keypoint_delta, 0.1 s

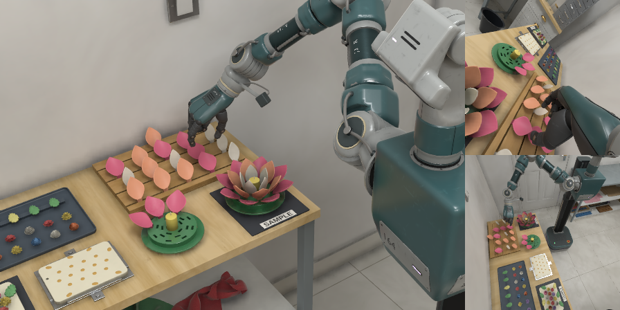R -111 921 1404, -16 97 20, -86 -4 -51, 34, tips 15 13 124, 15 80 125, 7 43 74, -10 40 66, -21 39 60. Base. Camera 1035, -3 57 82, 100 5 0

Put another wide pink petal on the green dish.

R509503504505502497499501491t499501500i500500500m500500500r500500500l500500500 B500500500
